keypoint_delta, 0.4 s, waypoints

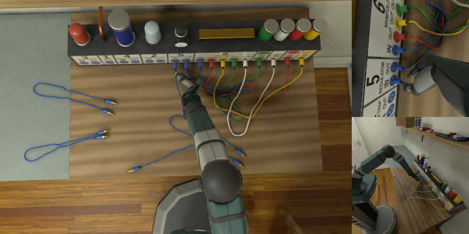R 23 1222 326, -58 33 75, 56 83 7, 10, tips 15 29 124, 15 64 125, 7 44 73. Base. Camera 1276, 1 99 13, 100 -1 0

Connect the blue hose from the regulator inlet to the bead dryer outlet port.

R497454436463524450476520468t500498500i500504500m500500500 B500500501
